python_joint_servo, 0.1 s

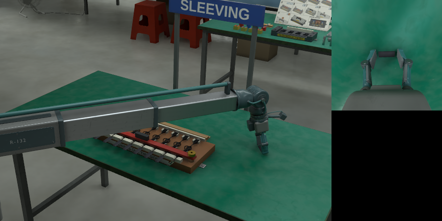R joints 2 89 292 292 -3 -77 16, 1139 -49 15, 20 -6 -98, -31 -95 0, 54. Torso joints 546. Base. Camera 186 -1218 903, 37 81 -45, 91 -41 1
arm.servo_j([0.033, 1.553, 0.292, 0.292, -0.059, -1.347, 0.285])
arm.gripper.move(0.054)
torso.move(0.546)
base.move(0.000, 0.000, 0.000)

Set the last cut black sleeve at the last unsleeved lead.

arm.gripper.move(0.041)
